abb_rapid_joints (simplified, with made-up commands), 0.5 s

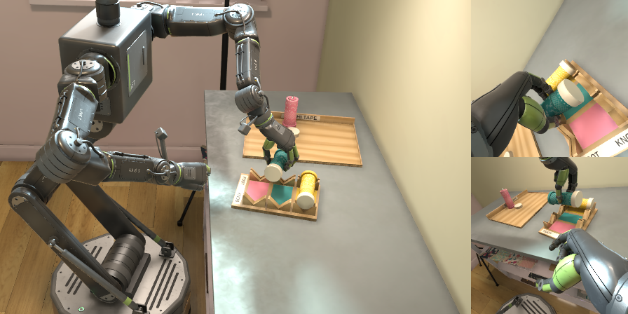R joints 93 78 -135 132 44 -3 75, 303 -139 94, -23 68 -70, 95 32 0, 43, tips 15 7 125, 15 86 125, 6 44 74, -10 40 66, -22 39 60. L joints 99 2 -116 84 63 -65 85, 539 -45 117, -1 13 -99, -99 11 2, 36, tips 15 -20 124, 24 -71 126, 6 -71 125, -10 -42 56, -22 -41 51. Torso joints 410. Base. Camera 646 -1458 1081, -14 82 -56, 98 20 5
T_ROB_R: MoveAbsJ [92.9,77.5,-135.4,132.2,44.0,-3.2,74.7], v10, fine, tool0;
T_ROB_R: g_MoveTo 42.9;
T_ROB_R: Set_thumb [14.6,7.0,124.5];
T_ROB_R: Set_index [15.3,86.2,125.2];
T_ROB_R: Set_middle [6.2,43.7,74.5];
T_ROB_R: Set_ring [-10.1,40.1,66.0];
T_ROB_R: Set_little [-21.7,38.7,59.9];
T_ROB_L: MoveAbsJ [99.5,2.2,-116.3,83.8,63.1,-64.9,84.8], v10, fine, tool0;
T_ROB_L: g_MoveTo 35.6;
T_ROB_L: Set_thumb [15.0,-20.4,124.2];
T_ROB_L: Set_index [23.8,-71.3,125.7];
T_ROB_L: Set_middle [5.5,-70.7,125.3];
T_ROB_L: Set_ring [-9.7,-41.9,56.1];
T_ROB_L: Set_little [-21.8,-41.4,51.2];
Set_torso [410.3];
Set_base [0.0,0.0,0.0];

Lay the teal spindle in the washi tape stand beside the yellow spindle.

T_ROB_R: MoveAbsJ [92.8,77.5,-135.2,132.3,44.0,-3.4,74.7], v10, fine, tool0;
T_ROB_R: Set_thumb [14.6,6.3,124.6];
T_ROB_R: Set_middle [6.2,43.7,74.7];
T_ROB_R: Set_ring [-10.1,39.8,66.5];
T_ROB_R: Set_little [-21.5,38.7,60.0];
T_ROB_L: MoveAbsJ [91.4,-7.1,-115.0,71.4,54.0,-76.0,87.7], v100, fine, tool0;
T_ROB_L: g_MoveTo 21.1;
T_ROB_L: Set_thumb [16.4,-37.2,120.8];
T_ROB_L: Set_index [22.7,-62.5,123.8];
T_ROB_L: Set_middle [5.9,-62.9,122.8];
T_ROB_L: Set_ring [-9.8,-42.1,55.8];
T_ROB_L: Set_little [-21.1,-40.6,51.9];
Set_base [0.0,0.1,0.0];
